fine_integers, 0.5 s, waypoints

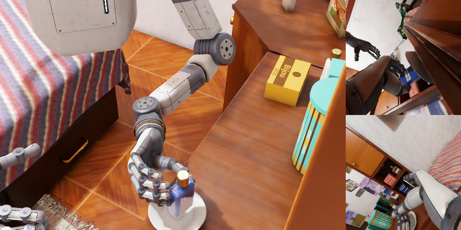R 552 -111 242, -3 100 2, 100 3 -2, 96, tips 15 -12 123, 21 106 124, 4 106 125, -13 107 122, -28 104 102. L 504 102 87, 85 49 20, -50 87 2, 41, tips 15 -17 124, 21 -73 126, 4 -73 126, -13 -67 122, -28 -68 109. Camera 927 -12 711, -69 17 -71, 24 97 0
55236,-11088,24155,-11856,-11954,-11817,9600,1492,-1201,12307,2112,10562,12425,393,10631,12533,-1256,10666,12163,-2815,10434,10224,50419,10160,8727,-3420,13376,4503,4078,1500,-1738,12439,2122,-7307,12560,368,-7324,12576,-1271,-6679,12200,-2753,-6822,10885

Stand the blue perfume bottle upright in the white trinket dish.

55228,-11094,24161,-11855,-11954,-11817,9600,1492,-1200,12307,2113,10562,12425,393,10631,12533,-1256,10666,12164,-2815,10434,10224,50370,9966,7927,-3420,13365,4508,2604,1502,-3644,12044,2026,-6197,12291,408,-6433,12340,-1232,-6566,12175,-2747,-6807,10883
